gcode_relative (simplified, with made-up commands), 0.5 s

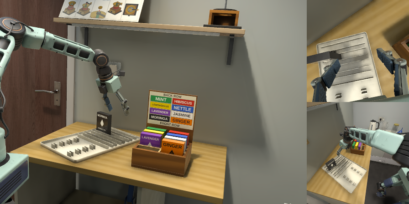R 630 -287 176, 37 -27 -89, -58 -81 1, 102. Base. Camera -654 -468 503, 98 1 -21, 3 -100 8

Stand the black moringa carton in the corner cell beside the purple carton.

G91 G1 X80.7 Y77.3 Z-3.1 A-0.1 B0.0 C-0.7 S101.9
